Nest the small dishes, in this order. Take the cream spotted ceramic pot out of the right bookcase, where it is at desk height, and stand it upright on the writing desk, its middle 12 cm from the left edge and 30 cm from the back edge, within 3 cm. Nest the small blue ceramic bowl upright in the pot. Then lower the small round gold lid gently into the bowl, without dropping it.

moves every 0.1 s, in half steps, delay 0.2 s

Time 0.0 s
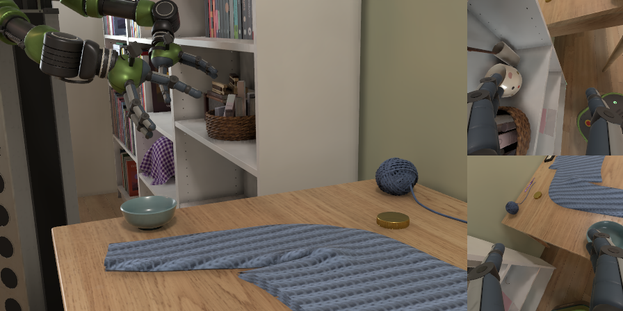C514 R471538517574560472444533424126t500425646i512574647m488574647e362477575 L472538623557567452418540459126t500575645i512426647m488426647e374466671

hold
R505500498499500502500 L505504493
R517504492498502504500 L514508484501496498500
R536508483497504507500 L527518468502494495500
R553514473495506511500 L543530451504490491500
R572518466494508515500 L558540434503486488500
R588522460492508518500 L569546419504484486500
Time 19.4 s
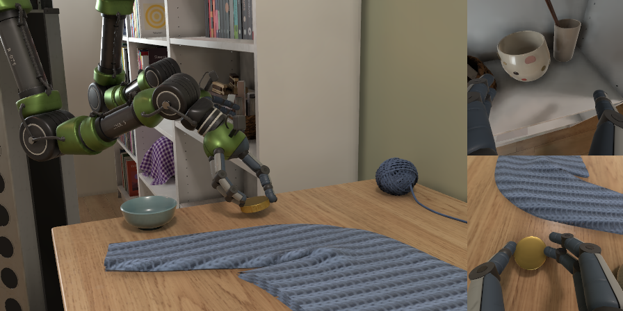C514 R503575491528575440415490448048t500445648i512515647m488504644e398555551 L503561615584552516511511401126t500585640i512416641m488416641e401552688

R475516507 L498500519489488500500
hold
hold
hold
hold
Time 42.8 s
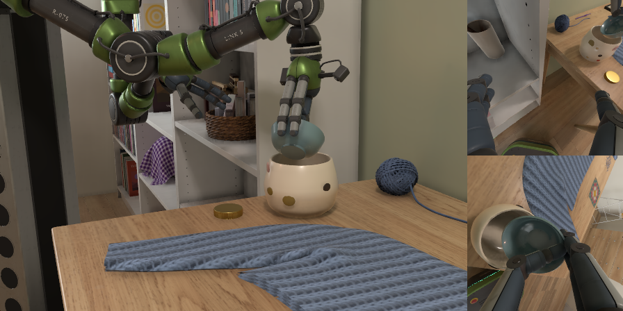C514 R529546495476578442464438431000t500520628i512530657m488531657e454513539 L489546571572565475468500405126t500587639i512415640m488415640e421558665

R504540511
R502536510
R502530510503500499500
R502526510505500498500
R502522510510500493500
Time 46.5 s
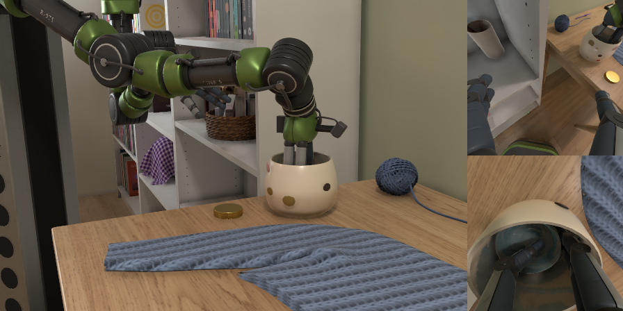C514 R531573497498600495456495410022t500491645i512530657m488531657e448513524 L489546571572565475468500405126t500587639i512415640m488415640e421558665

R497454501
R497440501m500499500
R497426501i500499500m500499500
R497414501
R499410502
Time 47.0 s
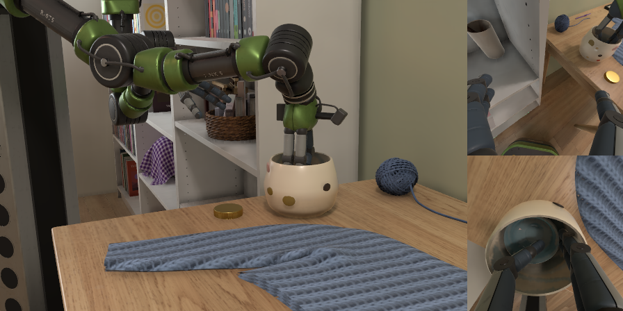C514 R531566497498600495456495410022t500491645i512530657m488531657e448513524 L489546571572565475468500405126t500587639i512415640m488415640e421558665

R499420502
R499436502
R497460503
hold
hold
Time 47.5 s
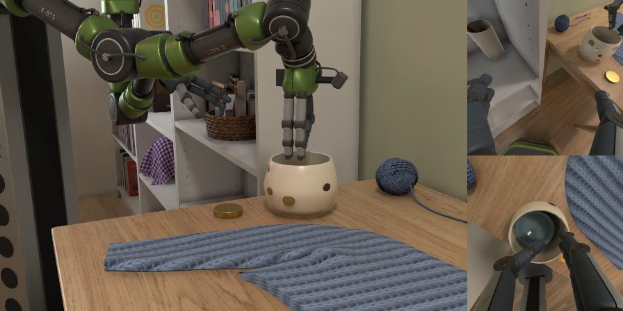C514 R531551497498600495456495410022t500491645i512530657m488531657e449511524 L489546571572565475468500405126t500587639i512415640m488415640e421558665

hold
hold
Rt500510500i500479498m500478498
Rt500530496
Rt500546485i500483498m500482498
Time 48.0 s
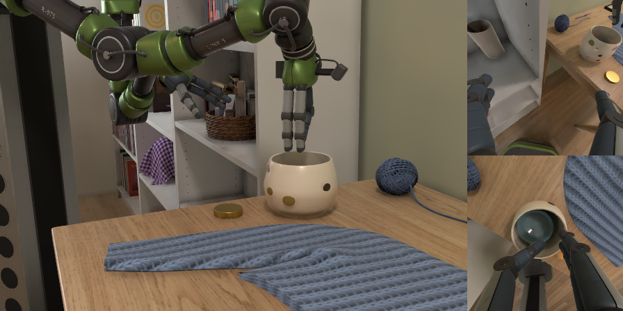C514 R531548497498600495456495410021t500492645i512529657m488530657e450510523 L489546571572565475468500405126t500587639i512415640m488415640e421558665

hold
Rt500527485i500495499m500495499
Rt500523485i500490498
Rt500519486i500489499m500490499
Rt500516487
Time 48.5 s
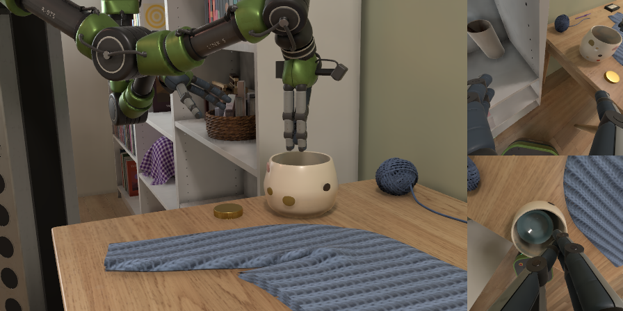C514 R531548497498600495456495410000t500520644i512521657m488521657e450510523 L489546571572565475468500405126t500587639i512415640m488415640e421558665

Rt500517486i500488499m500490499
Rt500499499i500494499m500511500
Rt500479508m500511500
Rt500481506m500511500
Rt500478507i500497500m500511500
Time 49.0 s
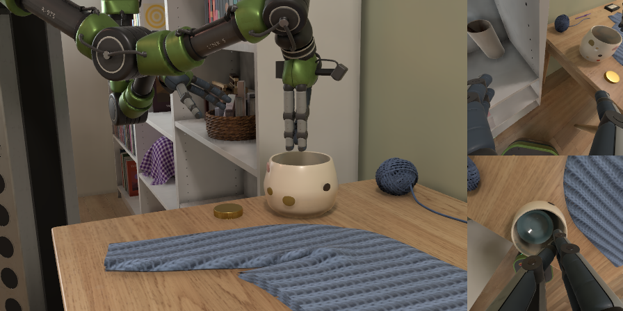C514 R531548497498600495456495410000t500516645i512521658m488525658e450510523 L489546571572565475468500405126t500587639i512415640m488415640e421558665

Rt500476506m500511499
Rt500473505m500511499
Rt500475503m500511499
Rt500477500m500511499
Rt500478499m500511499
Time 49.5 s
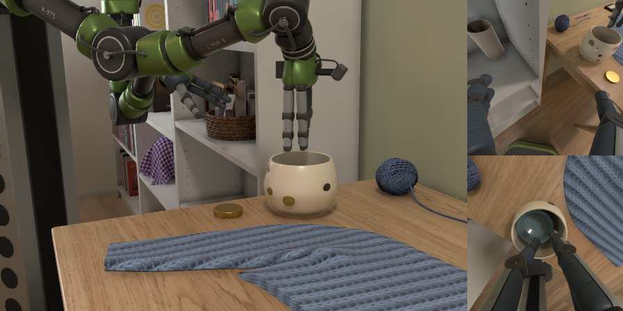C514 R531548497498600495456495410027t500480656i512514657m488535658e450510523 L489546571572565475468500405126t500587639i512415640m488415640e421558665

Rt500477497m500510498
Rt500476496m500510498
Rt500477494m500510498
Rt500478492m500510498
Rt500483493m500510498
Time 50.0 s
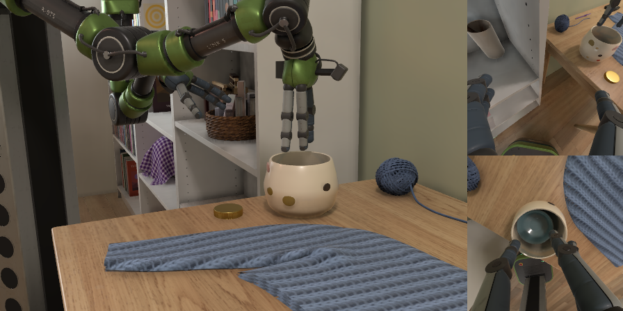C514 R531548497498600495456495410068t500445653i512515657m488545657e450510523 L489546571572565475468500405126t500587639i512415640m488415640e421558665

Rm500510498
R491498505499500497500m500510497
R478498510499502493500m500510497
R457498518496504485500m500510497
R431500528494508478500m500510497
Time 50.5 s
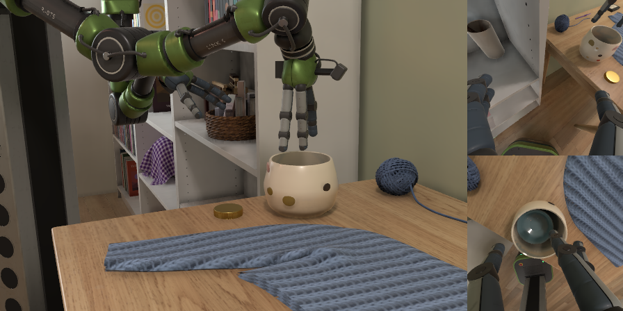C514 R531548498499600495456495410093t500425645i512515657m488556655e449510524 L489546571572565475468500405126t500587639i512415640m488415640e421558665

R407502538491510470500m500510497
R388508545491510465500m500510496
R382520549489512465500m500510496
R387536548490510467500m500510496
R401554541492510473500m500510496
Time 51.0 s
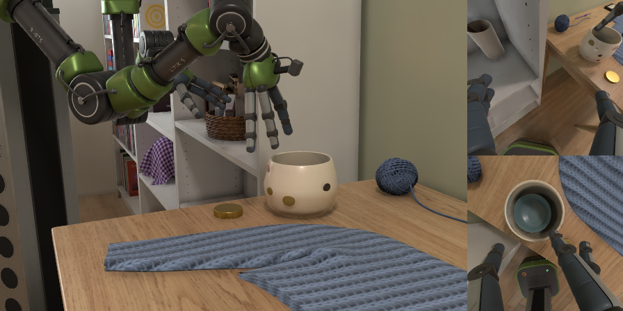C514 R516549503516598490451499413098t500425645i512515657m488565652e434532530 L489546571572565475467500405126t500587639i512415640m488415640e421558665

R419568534494508478500m500510496 L499500502
R441572524496506485500m500509495
R460564517496504489500m500509495
R475546511m500509495
Rm500509495
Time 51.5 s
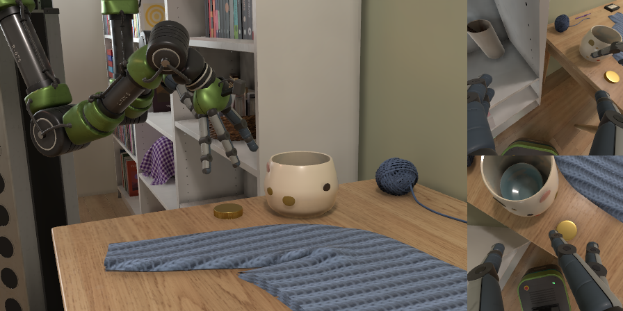C514 R499561510532593484446504416103t500425645i512515657m488576648e409551542 L489546571572565475468500405126t500587639i512415640m488415640e421558665

Rm500509495
Rm500509494
Rm500509494
Rm500509494
Rm500509494
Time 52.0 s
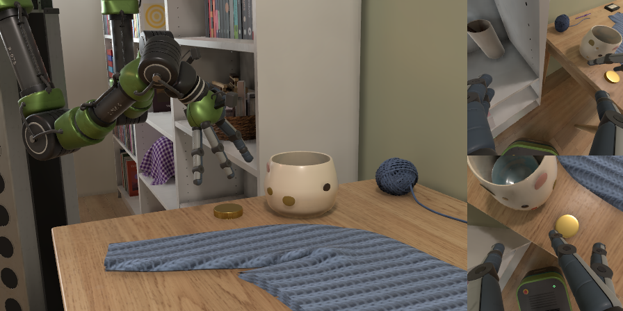C514 R497565511534593482445504416107t500425645i512515657m488584643e403553546 L489546571572565475468500405126t500587639i512415640m488415640e421558665

Rm500509494
Rm500508494
Rm500505496
R500500500m500505496
R508510497
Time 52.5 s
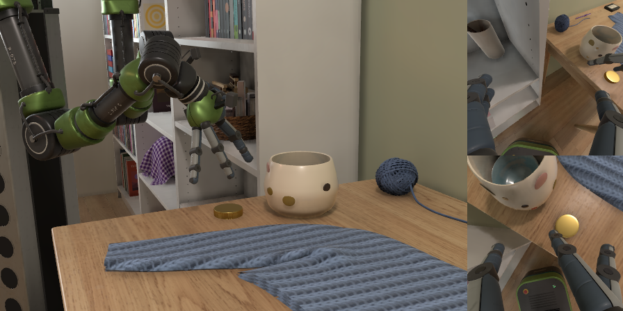C514 R497565511533593483445504416111t500425645i512515657m488592638e403553546 L489546571572565475468500405126t500587639i512415640m488415640e421558665

R517524490
R529538484m500505496
R534550482m500505496
R528550486
R517548492
R508540497m500502498
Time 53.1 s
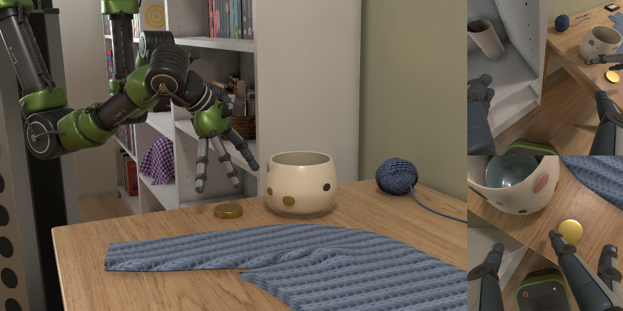C514 R501570509533593483445504416113t500425645i512515657m488595636e405552545 L489546571572565475468500405126t500587639i512415640m488415640e421558665

R500534500
R500522500m500502498
Rm500504497
hold
Rm500504497
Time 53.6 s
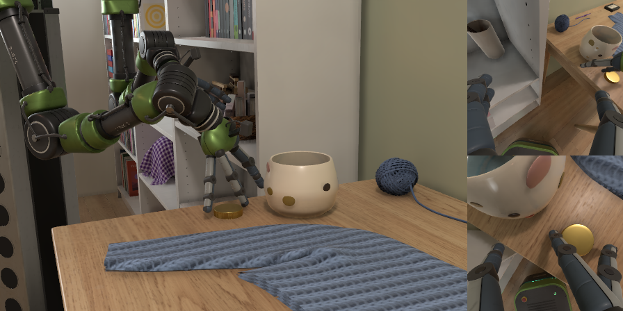C514 R503579508533593483445504416112t500425645i512515657m488594636e404553545 L489546571572565475468500405126t500587639i512415640m488415640e421558665

Rm500501499
hold
Rm500498501
Rm500496502
Rm500495503
Rm500496503
Rm500490506
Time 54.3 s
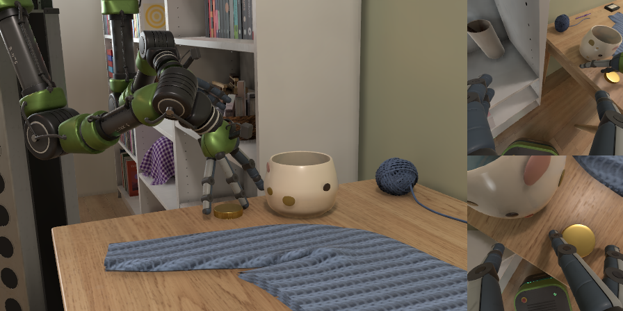C514 R503579508533593483445504416112t500425645i512515657m488594636e404553545 L489546571572565475468500405126t500587639i512415640m488415640e421558665

Rm500487508
hold
Rm500491504
hold
Rm500496501
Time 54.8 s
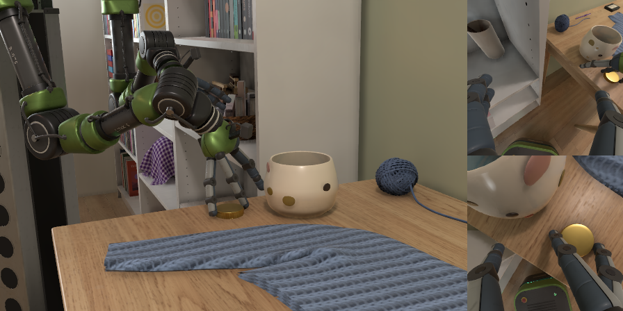C514 R503579508533593483445504416106t500425645i512515657m488581644e404553545 L489546571572565475468500405126t500587639i512415640m488415640e421558665

Rm500495502
Rm500493502
hold
Ri500504500
Ri500506501m500496501
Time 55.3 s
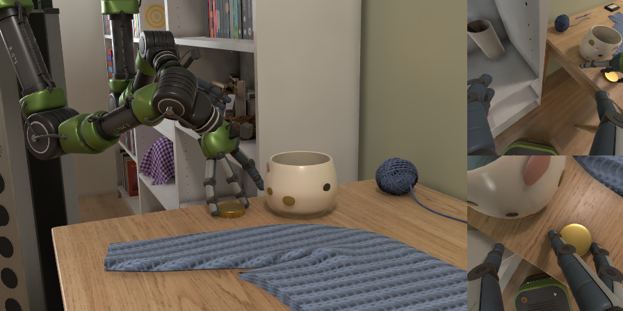C514 R503579508533593483445504416102t500425645i512512657m488576645e404553545 L489546571572565475468500405126t500587639i512415640m488415640e421558665

Ri500507501m500497501
hold
hold
R497484501
R499466502
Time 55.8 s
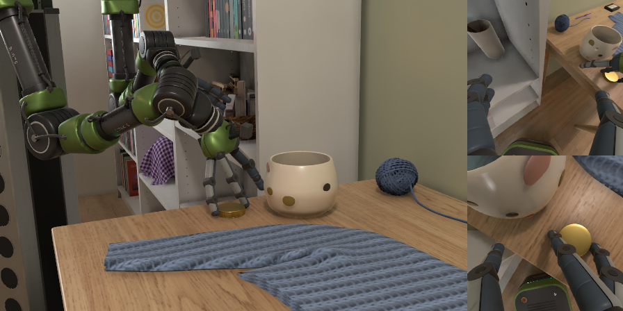C514 R503579508533593483445504416102t500425645i512513657m488576645e404553545 L489546571572565475468500405126t500587639i512415640m488415640e421558665

R501438503
R504416502502498501500
R507396503504498502500
R514384502
R526384505503500503500
